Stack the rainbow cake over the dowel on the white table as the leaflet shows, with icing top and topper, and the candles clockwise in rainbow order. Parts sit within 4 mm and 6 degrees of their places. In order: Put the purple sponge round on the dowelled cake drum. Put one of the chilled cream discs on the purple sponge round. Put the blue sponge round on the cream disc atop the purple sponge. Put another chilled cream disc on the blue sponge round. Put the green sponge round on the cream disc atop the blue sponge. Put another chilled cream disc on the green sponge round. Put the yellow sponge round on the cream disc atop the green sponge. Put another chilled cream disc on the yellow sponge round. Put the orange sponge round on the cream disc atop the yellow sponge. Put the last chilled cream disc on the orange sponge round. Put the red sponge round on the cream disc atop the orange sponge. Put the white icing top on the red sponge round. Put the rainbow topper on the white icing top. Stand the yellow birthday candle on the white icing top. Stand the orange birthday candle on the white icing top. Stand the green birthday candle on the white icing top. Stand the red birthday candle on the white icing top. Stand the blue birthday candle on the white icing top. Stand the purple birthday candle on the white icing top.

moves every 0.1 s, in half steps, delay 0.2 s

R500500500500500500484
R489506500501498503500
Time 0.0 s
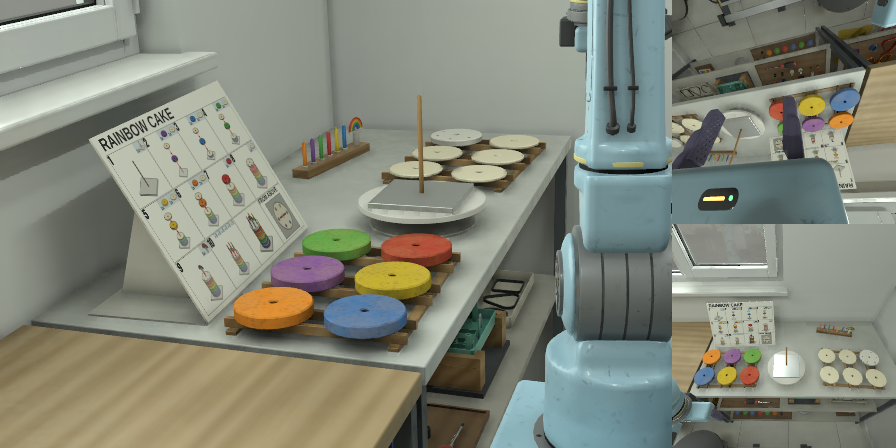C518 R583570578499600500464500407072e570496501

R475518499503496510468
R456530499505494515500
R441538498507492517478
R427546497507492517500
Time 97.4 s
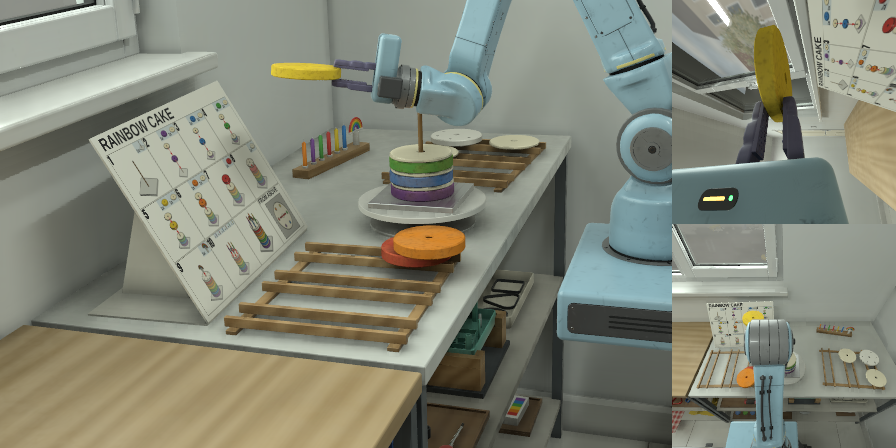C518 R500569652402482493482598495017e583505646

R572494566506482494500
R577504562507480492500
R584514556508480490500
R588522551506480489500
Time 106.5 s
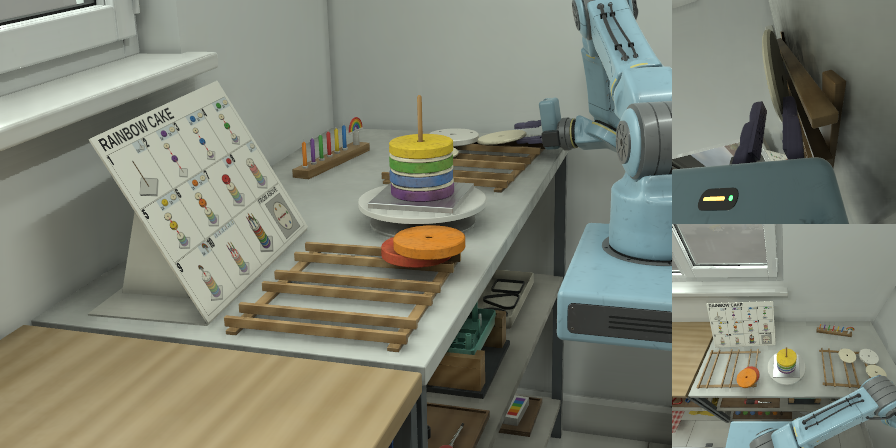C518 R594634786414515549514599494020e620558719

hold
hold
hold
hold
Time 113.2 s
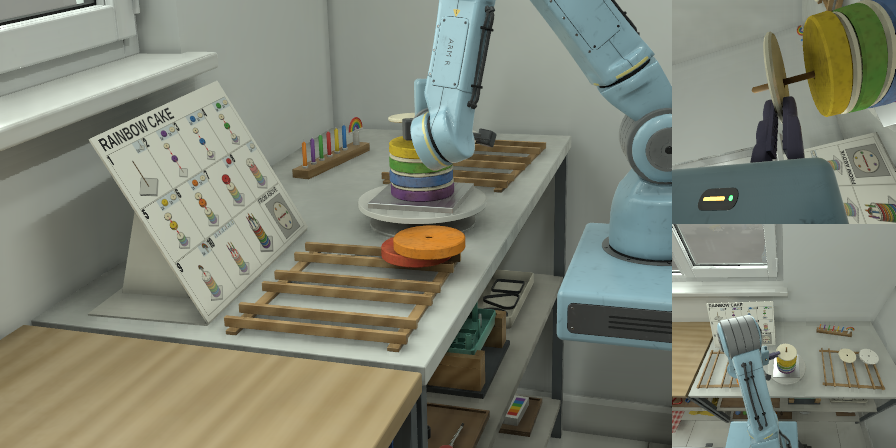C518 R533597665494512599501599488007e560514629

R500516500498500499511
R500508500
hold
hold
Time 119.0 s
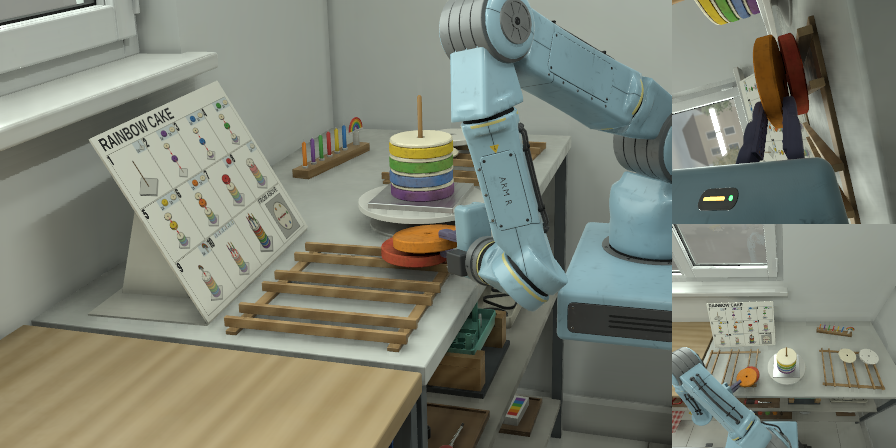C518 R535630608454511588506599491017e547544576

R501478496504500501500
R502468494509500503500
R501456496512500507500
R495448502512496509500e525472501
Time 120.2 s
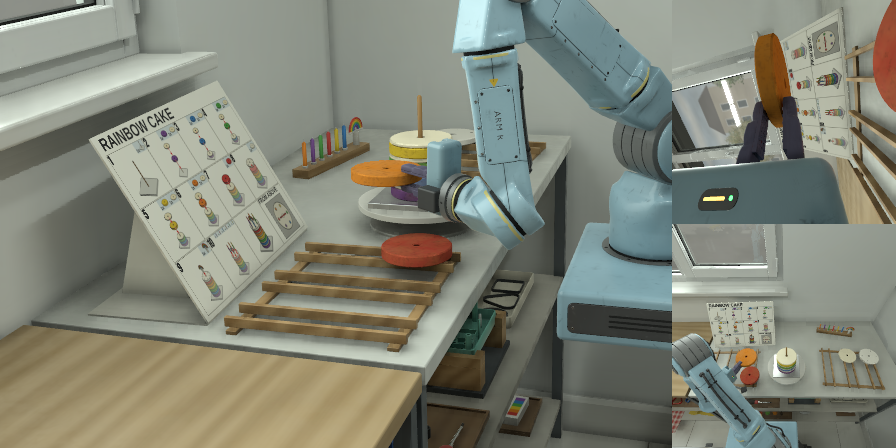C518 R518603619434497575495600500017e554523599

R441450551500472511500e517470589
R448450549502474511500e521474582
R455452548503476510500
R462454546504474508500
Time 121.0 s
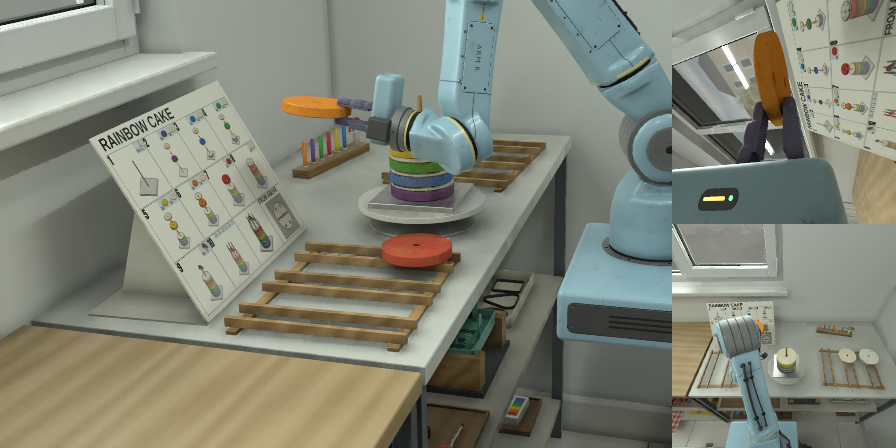C518 R496582641411485544483599499017e566511632

R501460545505476504500
R507464545506476502500
R515468548504476499500
R526470546504476499500
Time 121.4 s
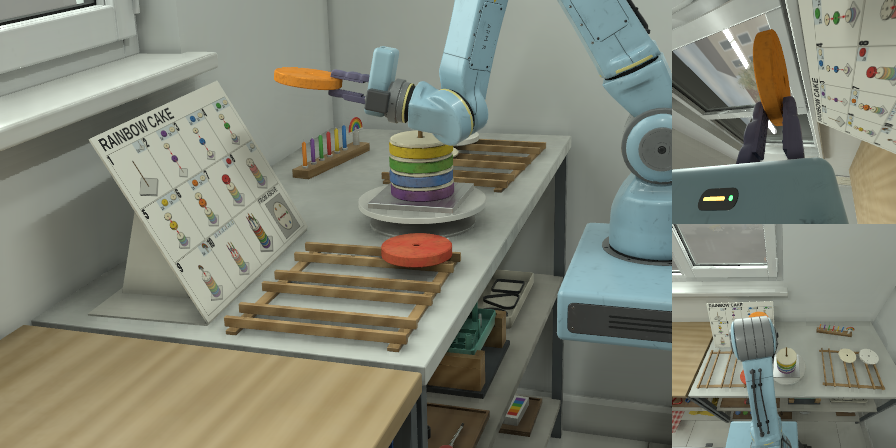C518 R495573652406481527480598500017e576506639

R534474546504476499500
R542482547505476498500
R551488546506476496500
R563498544506474496500
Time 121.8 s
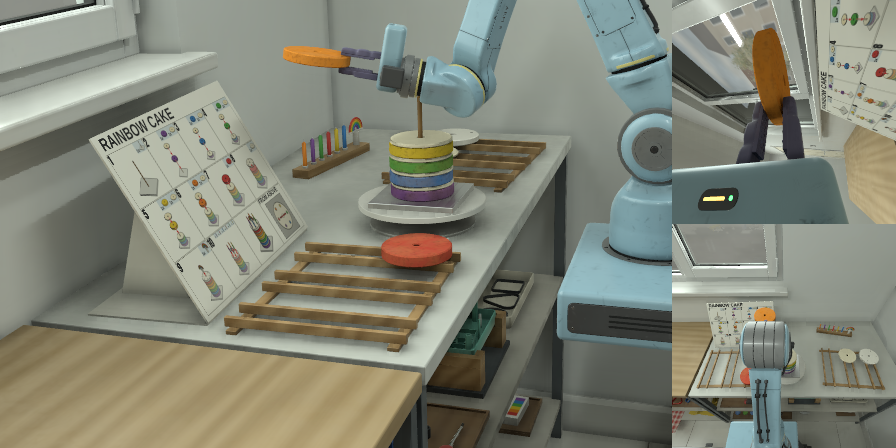C518 R501567662402481509481598500017e586503644

R569510540505474493500
R577518541504472489500
R581524536505472487500
R582530532505472487500
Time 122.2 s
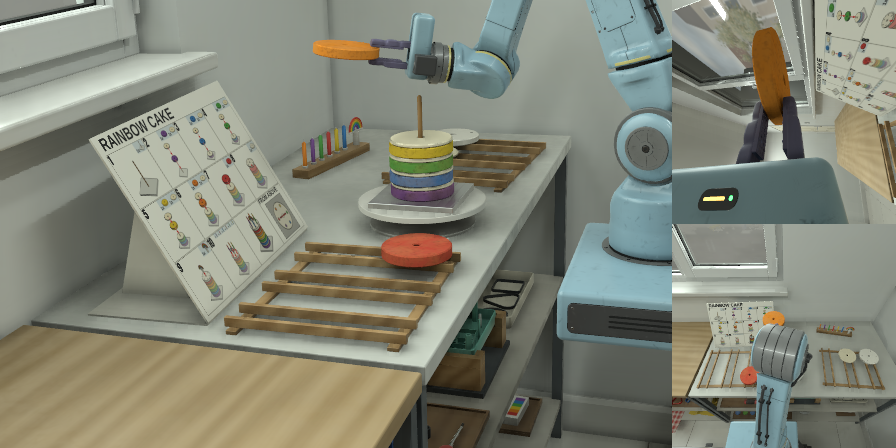C518 R518568672402487486487599500017e593502650

R580534527502472488500
R571532522502474488500
R558530517502476488500
R539524510502478490500
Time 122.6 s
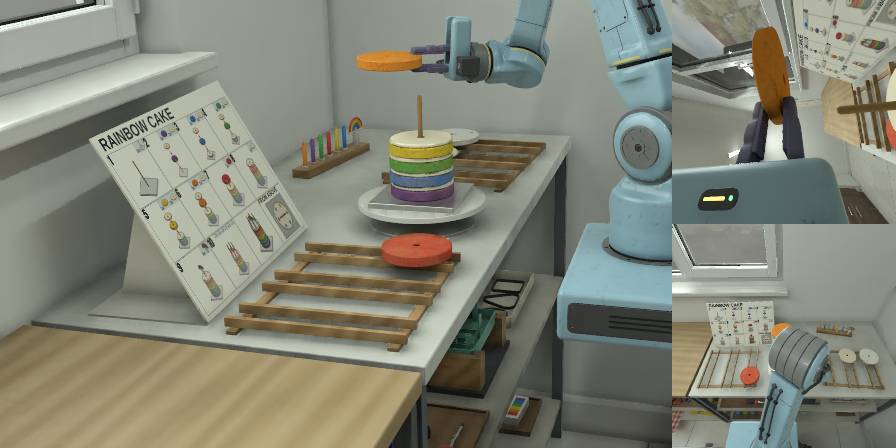C518 R535575678406497467497600501017e597504659

R519520505501482492500
R509514499499488496500
hold
R500500500500498500500
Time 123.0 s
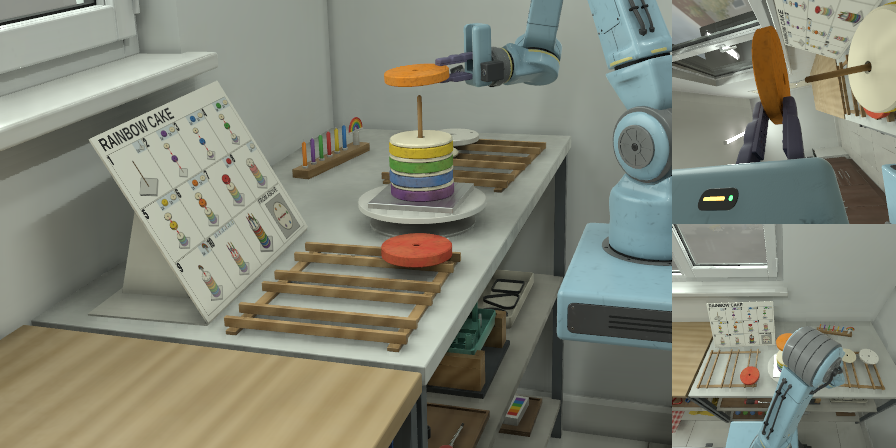C518 R541579679411503455503600501017e596506664

hold
hold
hold
R498500493499500502500
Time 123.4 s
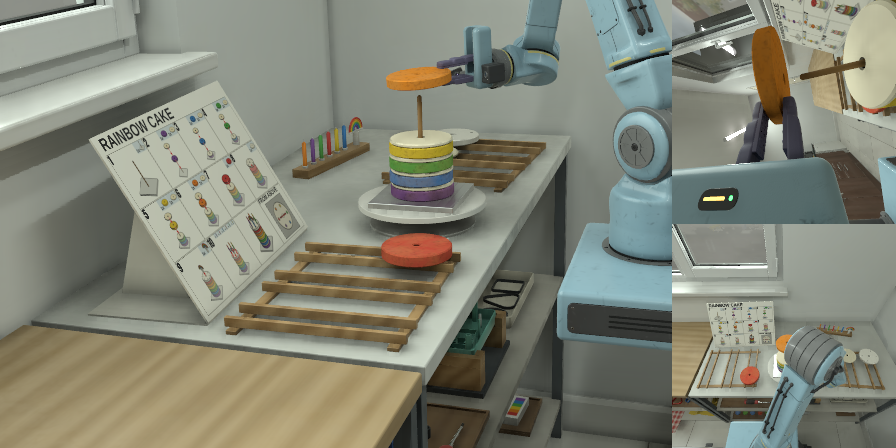C518 R541579679411503454503600501017e596506664

R498500489499500504500
R499504491
R501510498
R499516502
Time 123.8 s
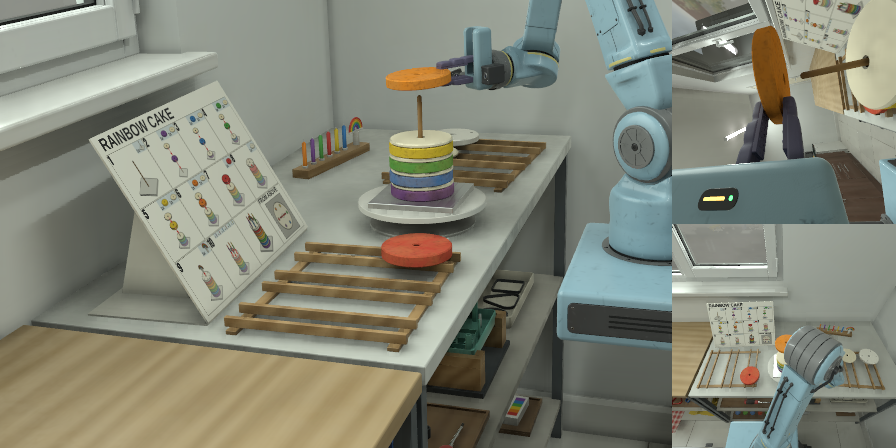C518 R541580678411502454502600501017e595506664

R499520502
R500528500503500499500
R500538500504500495500
R500550500503500492500
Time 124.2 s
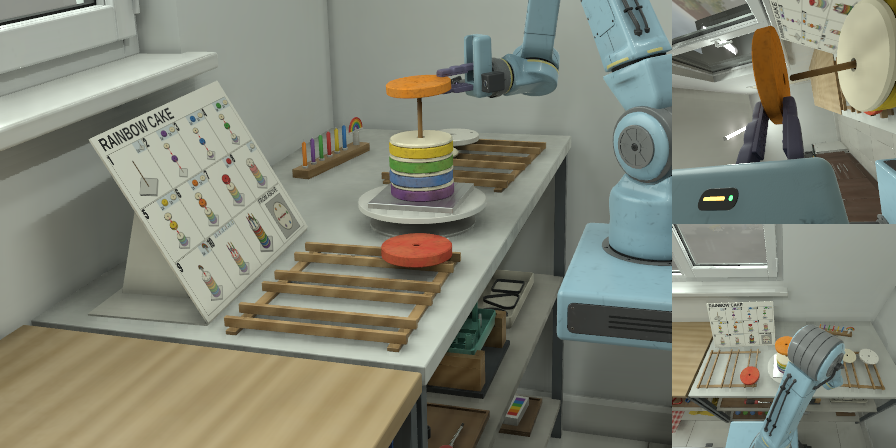C518 R541584678411503454502600502017e593509668

R500554500503500492500
R500548500504500495500
R500538500504500495500
R500526500
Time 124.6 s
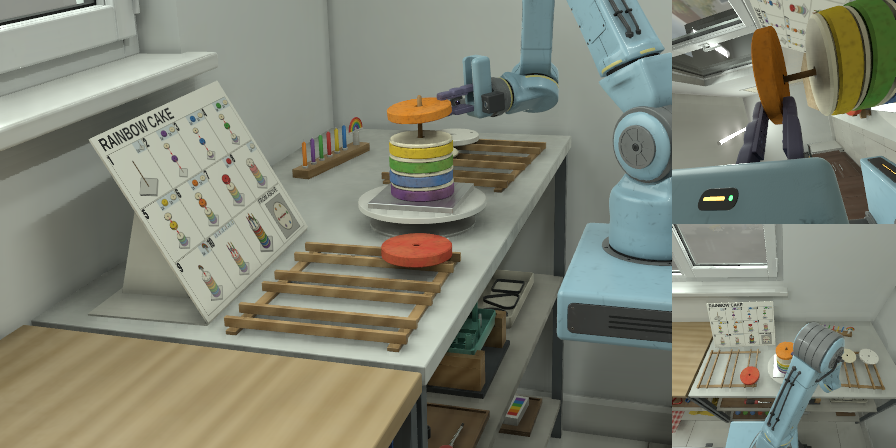C518 R541596678411509454507600505017e587514674

R500516500501500498511
R498508499
hold
R500500500
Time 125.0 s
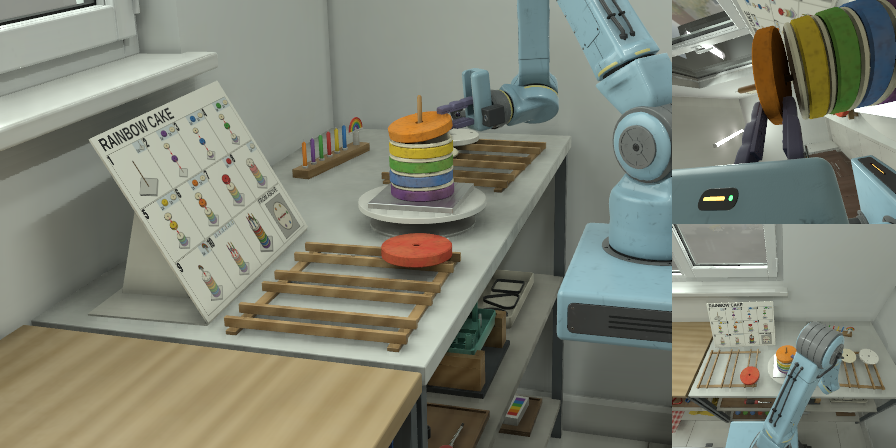C518 R541599678412510454509599506028e585516676

hold
R500500500
hold
hold
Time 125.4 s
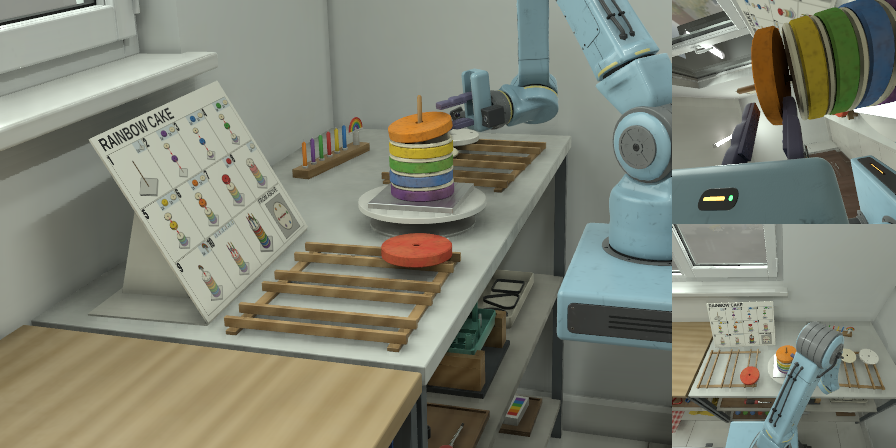C518 R541599678412510454509599505028e585516676

R508502503503500491500
R514502507509500482500
R522500510509500482500
R529500515509500482500
R536492519509500482500
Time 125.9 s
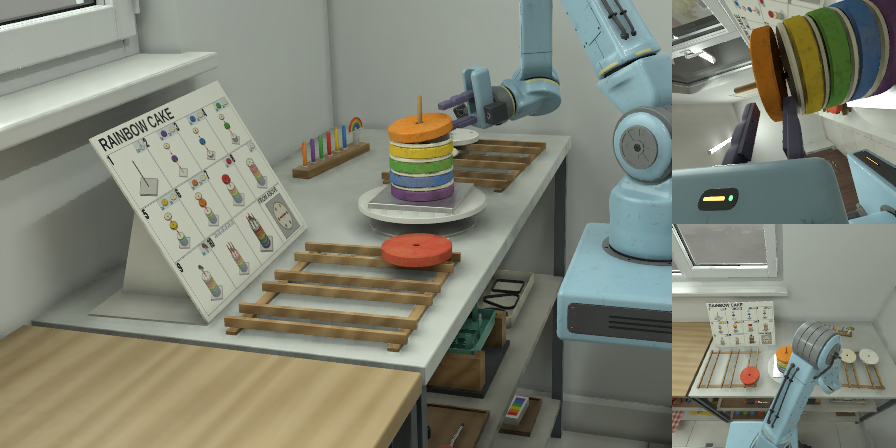C518 R545600680413523455520597510028e586513671

R541482523511502481496
R541488540511508481500
R538500559509514482500
R533514578505522485500
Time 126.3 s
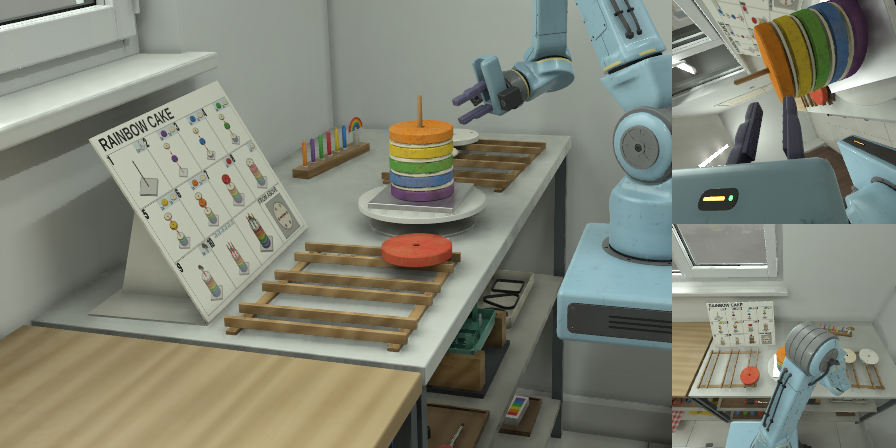C518 R553597685416536460533593516024e592508665

R530526592505528487500
R525538607505532487500e484528545
R522546614504534489500e478538554
R520554616503536491500
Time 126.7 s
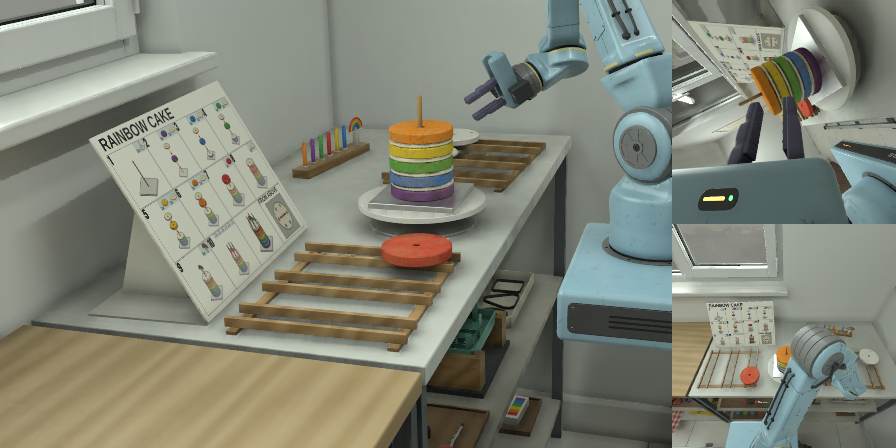C518 R560604708414548481547588510024e591511671

R519556618501540492500
R516558619500540494500
R516560619502540494500
R516560614501540496500
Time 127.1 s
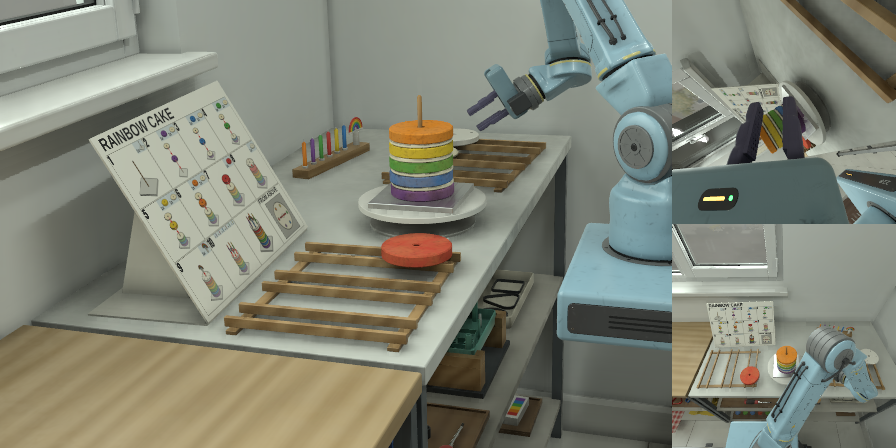C518 R565616734415553506553585496024e588521685

R514558609501540498500e485558554
R509552593501536498500
R502544575501532498500
R497536556500526500500
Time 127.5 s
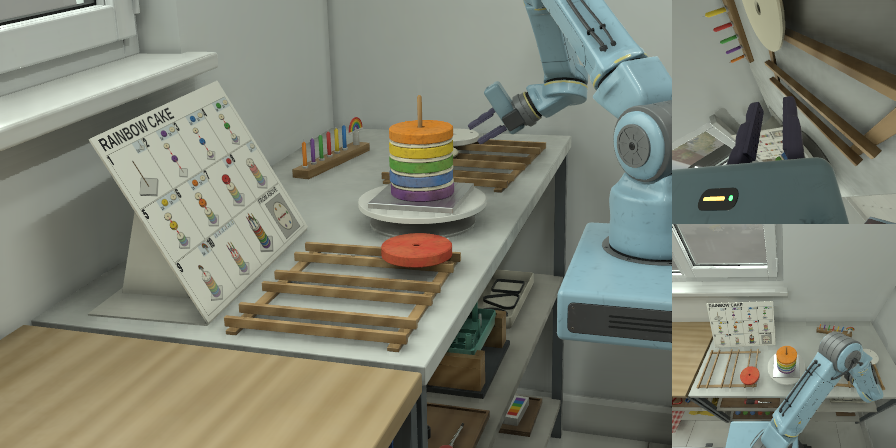C518 R568628756421555528552584482024e586533697

R491526537499520502500
R492514516499512502500
hold
hold
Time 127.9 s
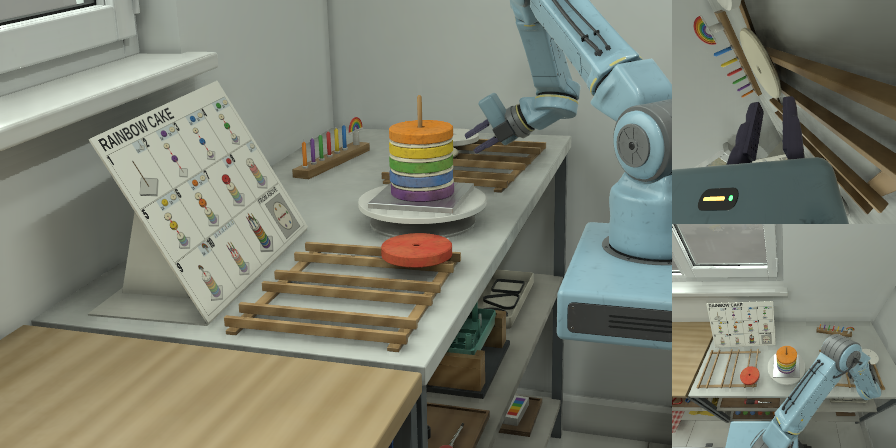C518 R567632763425555537549584475024e584539700

hold
R484506509
R470516519
R463524521
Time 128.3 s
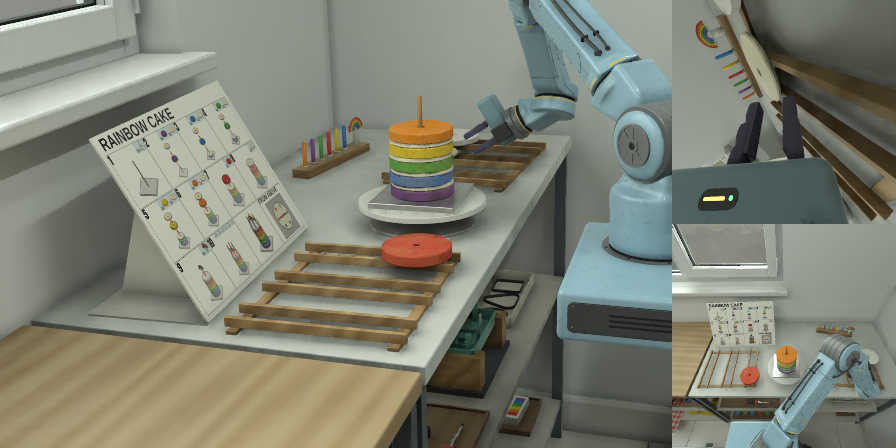C518 R565633764425554537548584475024e583539700

R463526519
R467522516
R474516514
R482506508
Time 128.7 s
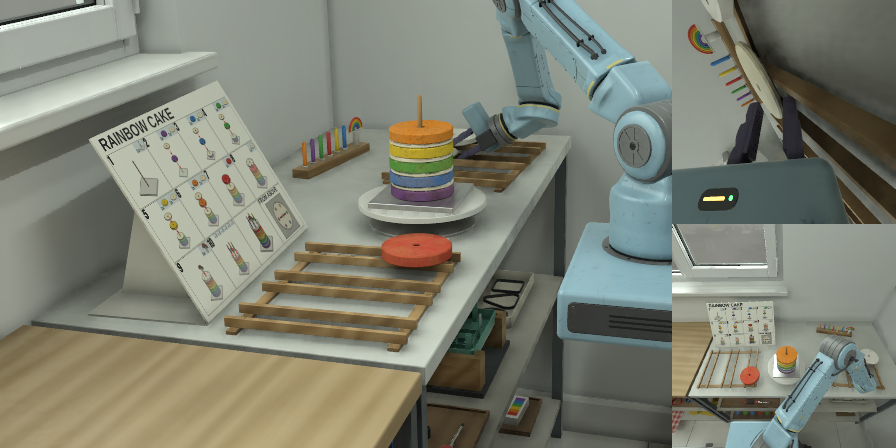C518 R558638768425555537549584475024e579545702

R490502505502500501500
R495492502507500511500
R497484501513500522500
R499478502516500527500
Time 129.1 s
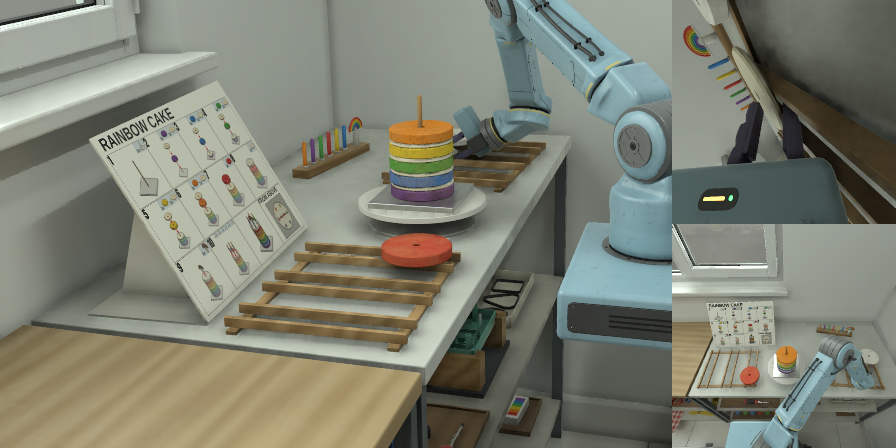C518 R555638769423551538546586477024e579547703

R497478501515500529500
R497480501513500528500
R497480503514500526500
R497488501509500516500
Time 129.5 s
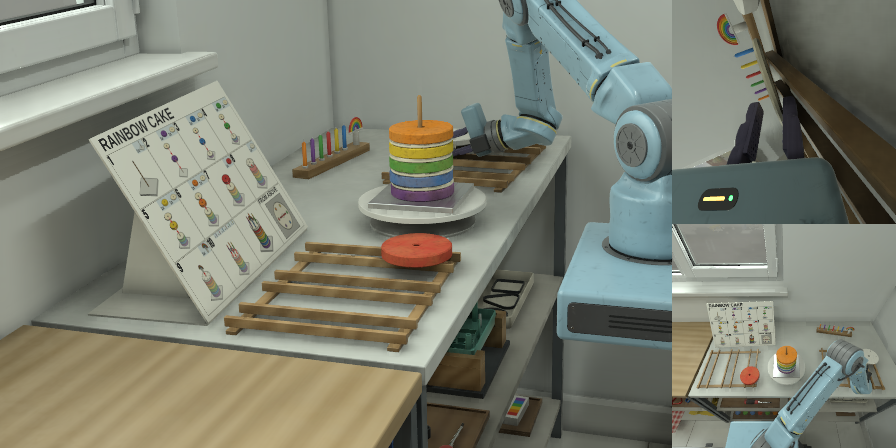C518 R554633769414528543525596488024e586548707

R500496500
hold
R500500500500500500488
hold
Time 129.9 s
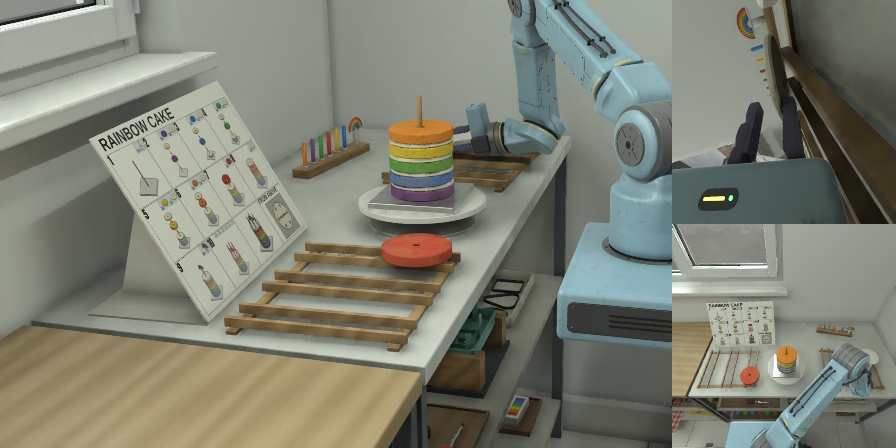C518 R554632769413523544521597491024e589549709

hold
hold
hold
hold
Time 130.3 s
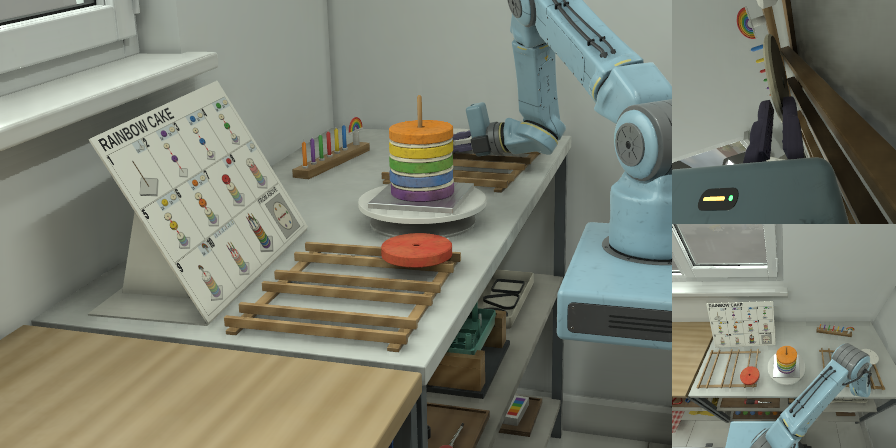C518 R554632769413523544521597491012e589549709

R500500500500500500496
R500498500
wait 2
R500498500
R500496500
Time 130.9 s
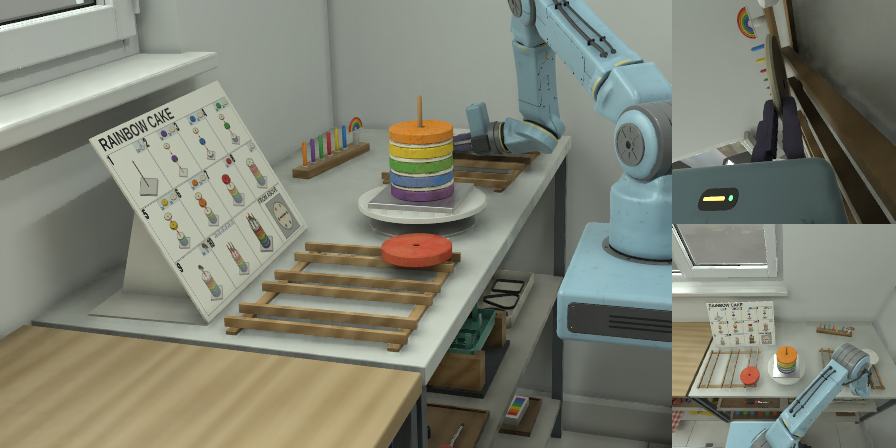C518 R554632769413523544521597491007e589549709

R502488501501500503500e498496495
R503478499501500504500
R505466498504500508500
R505454498507500515500
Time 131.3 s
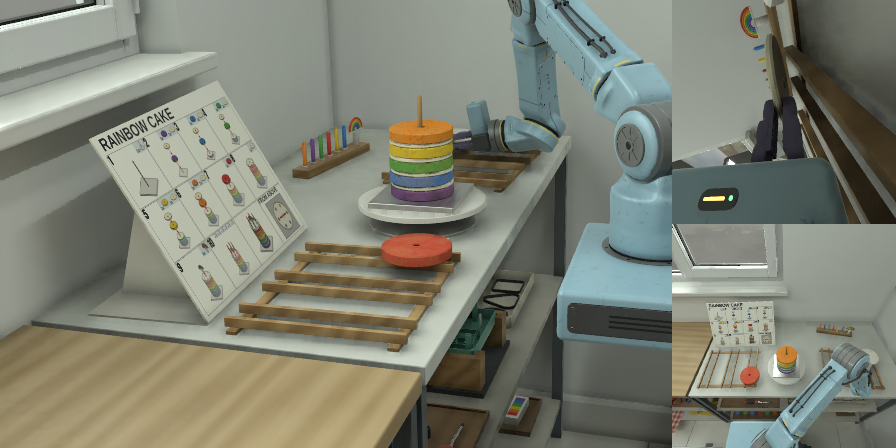C518 R554630769413521544519598491007e589548708

R502446488507496517500
R498438470505492515500
R493434449504486512500
R487434429503482510500
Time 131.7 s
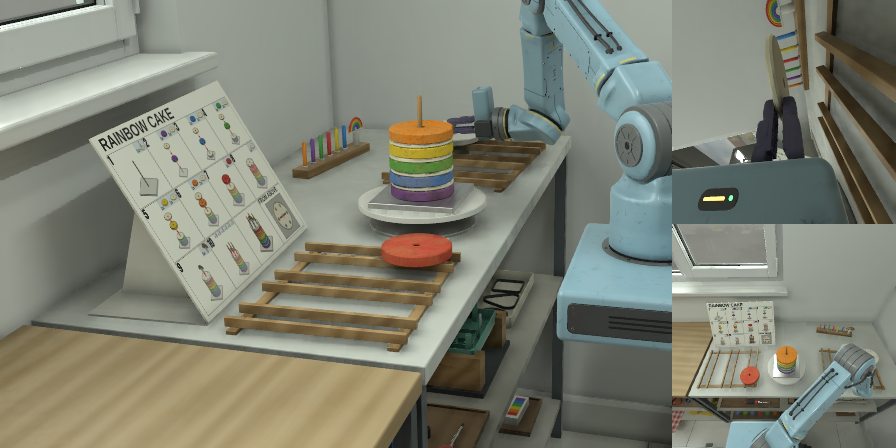C518 R555618766410509542509600496007e594541706

R484434415502478507500
R482436408502476505500
R480444408501474504500
R478446403499472502500
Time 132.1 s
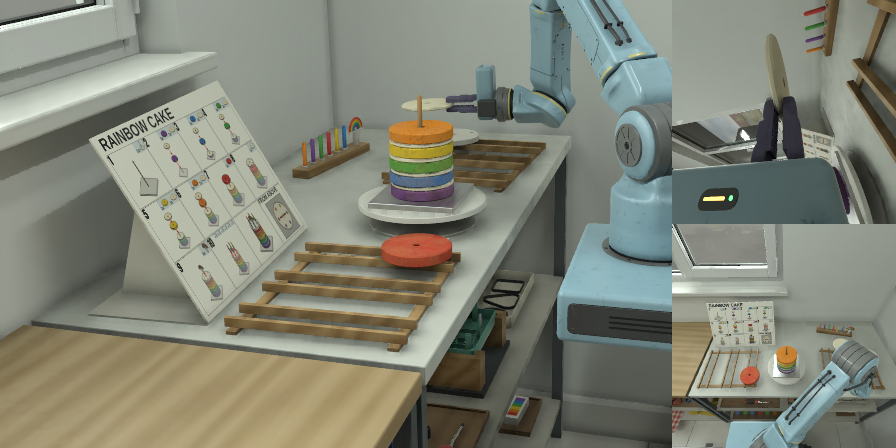C518 R552604749404504529503600499007e597529697

R477448400499470502500
R477452400499470502500
R479454399499470502500e495460449
R480456397500468500500
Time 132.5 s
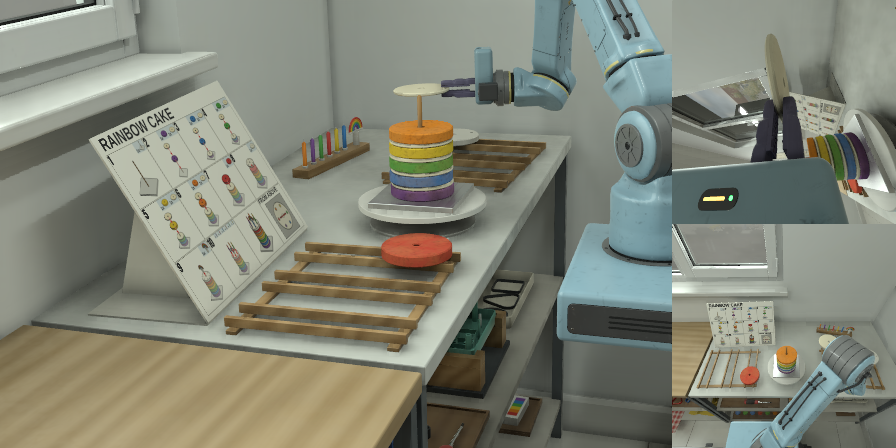C518 R547592727400502508502600499007e599519686

R482460398500468500500
R486464397500468500500
R488468393501468498500
R490472392501468498500
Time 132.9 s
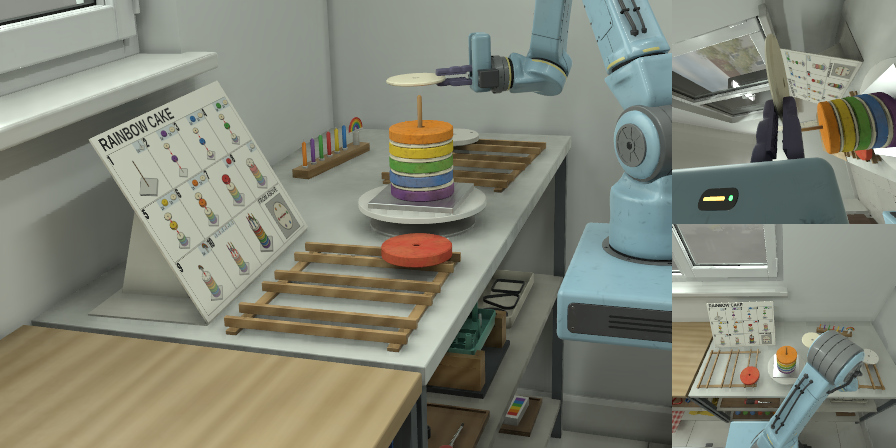C518 R542582702402502482502600500007e599511674

R492482404501470498500
R493492421501472498500
R494502440501476496500
R497508463501480496500
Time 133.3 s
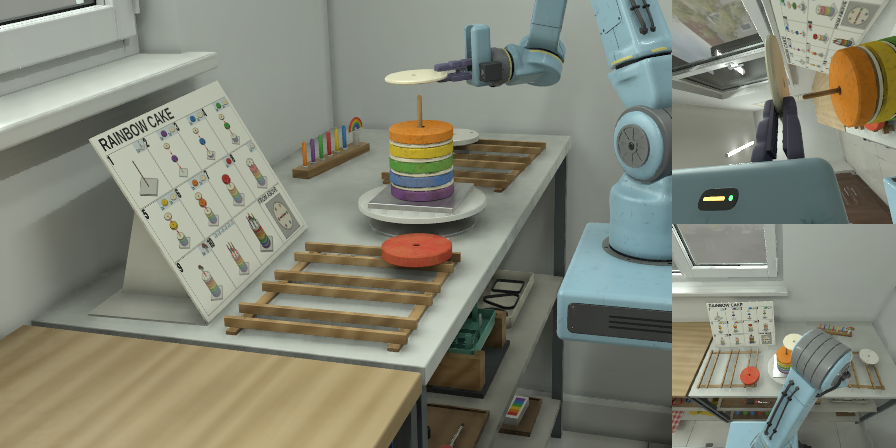C518 R540579684407503463503600501007e599506665

R497508480501486498500
R498504493
hold
hold
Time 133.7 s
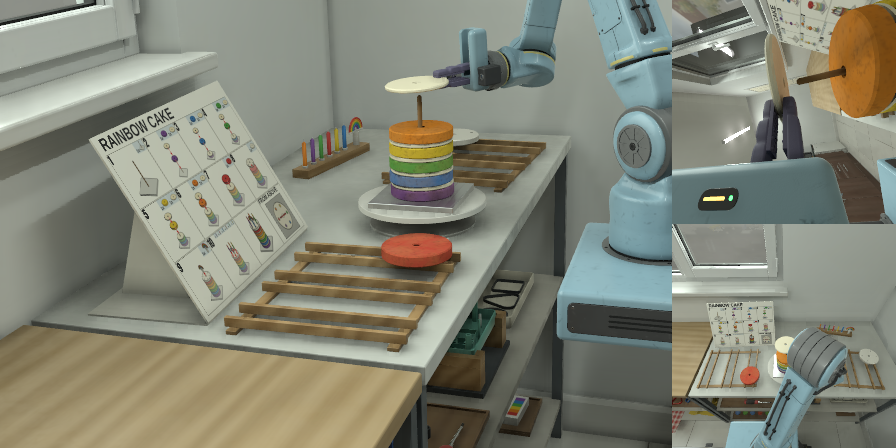C518 R540580678411505454505600502007e597506665

hold
R503506503
R507512505
R505518504
R502522501502500501500
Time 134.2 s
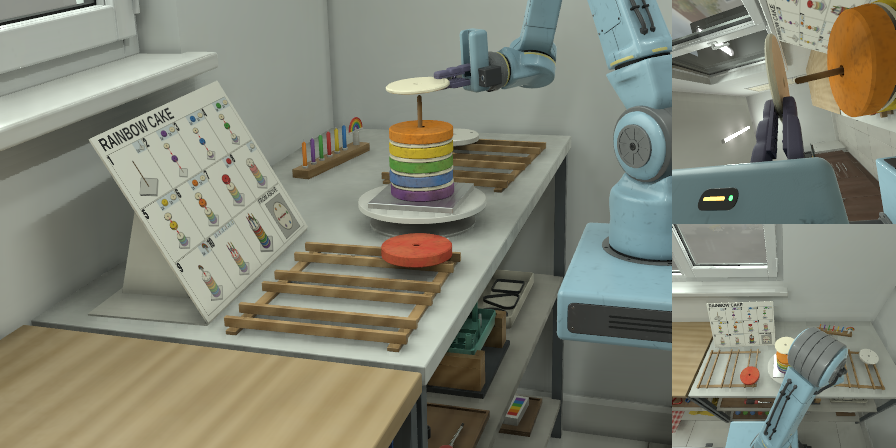C518 R541582679411505454505600502007e597507666

R500532500503500497500
R500540500505500493500
R500540500503500491500
R500538500503500492500
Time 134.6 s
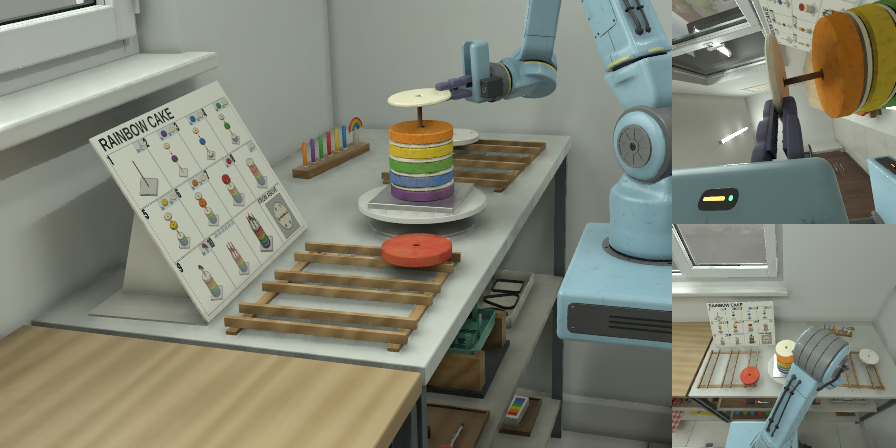C518 R541589679412509454508600505007e594510670

R500530500504500495500
R499518502503500497511
R500508500501500498500
hold
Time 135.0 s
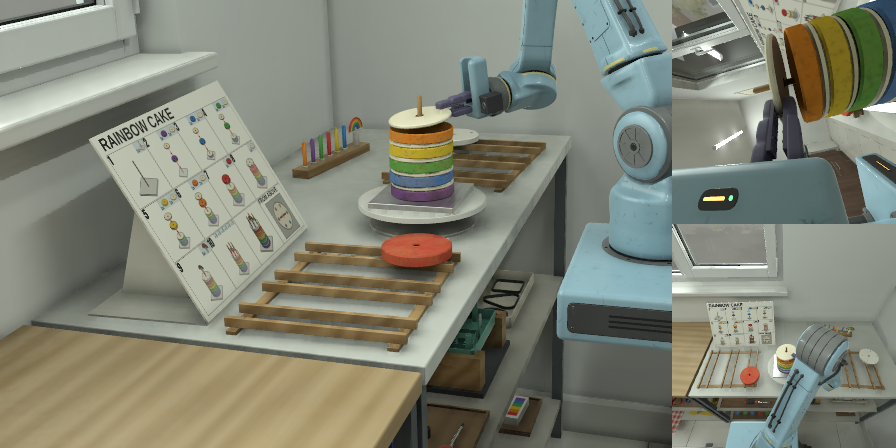C518 R541595679412513455512599507009e591512673

hold
hold
hold
R506498502502500494500
R514498507506500489500
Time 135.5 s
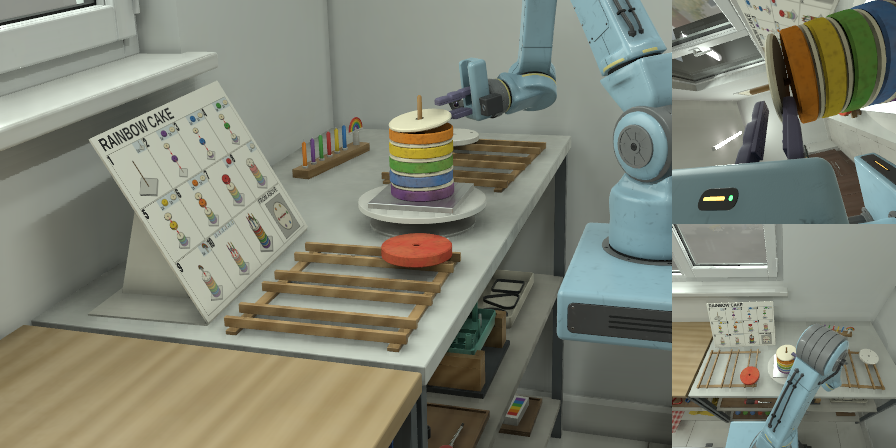C518 R541595679412514455512599506018e591512673

R520500509507500486500
R525500513509500482500
R534490517511500481500
R539480521509502480516
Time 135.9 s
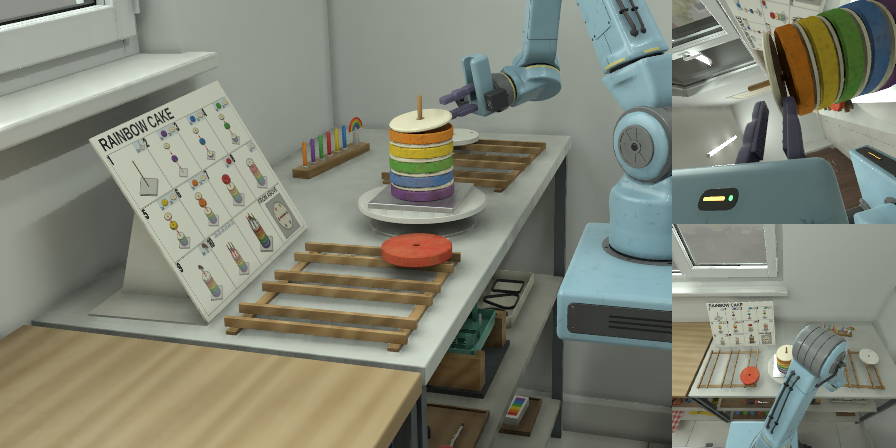C518 R545595681414525455522597511018e593509668

R527472518508506479500
R507468511504510478519
R489464502500516477500
R474464495497520478500
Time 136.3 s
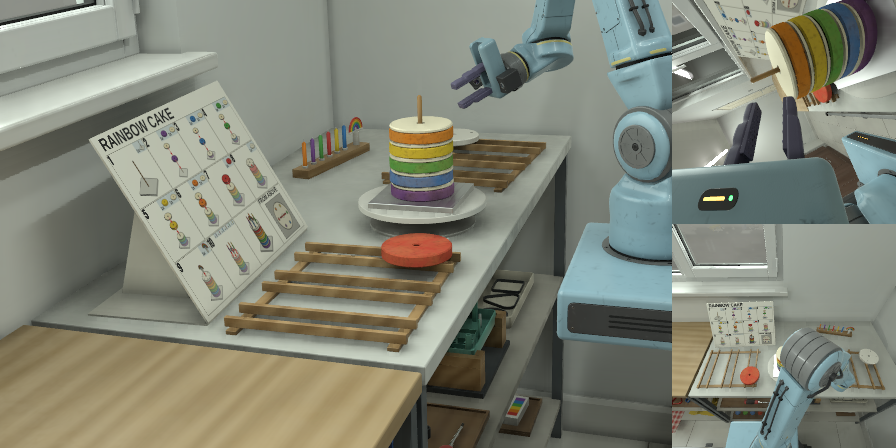C518 R550588685418542462540591514037e600502657

R460462488497524480500
R451462482494528481500
R445466476493532485500
R439474469492534487500
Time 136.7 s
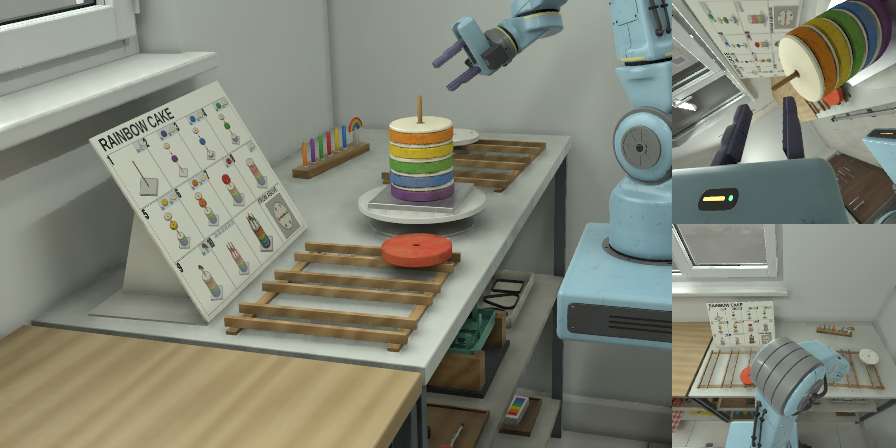C518 R541580682419553476555584501037e607497642

R436484464491534488500
R436492460491536490500
R440506455491536490500
R443518452490538488500
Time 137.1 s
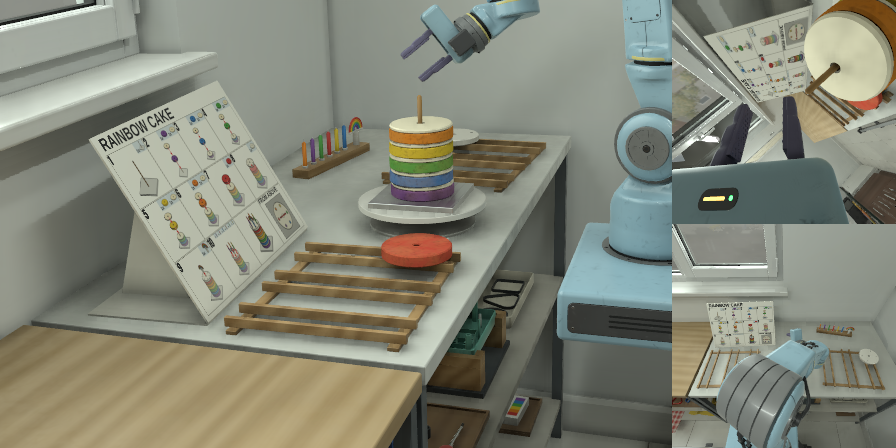C518 R527577674420559493559578479037e612496633

R449530447490538486500
R453536442491538484500
R458540440492536480500
R462542440493536478500
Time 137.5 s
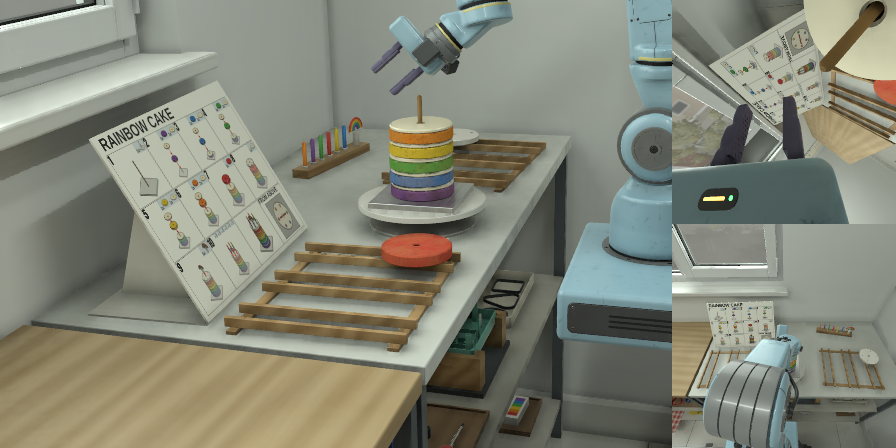C518 R516584662427568510558569456037e609496630

R469542438494538476500
R473542433496538475500
R480544431499538474500
R485544429501538475500
